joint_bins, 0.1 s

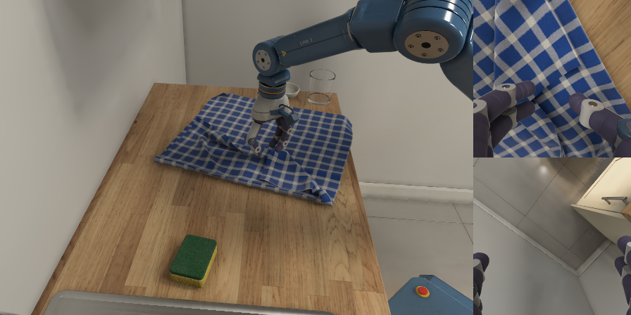R joints 112 4 4 3 -108 -91, 693 -256 227, -2 7 -100, 5 100 7, 126, tips 0 -75 146, 12 74 147, -12 74 147. L joints 147 38 85 -36 -59 -100, 545 458 74, 1 0 -100, 11 99 0, 34, tips 0 26 145, 12 -25 147, -12 -25 147. Torso joints 706. Camera -14 1048 646, 60 -53 -60, -65 -76 2

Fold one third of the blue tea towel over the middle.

129 128 131 128 129 128 255 128 128 128 128 128 128 128 128 128 135 134 137 119 128 128 70 128 128 128 128 128 128 128 128 128 128
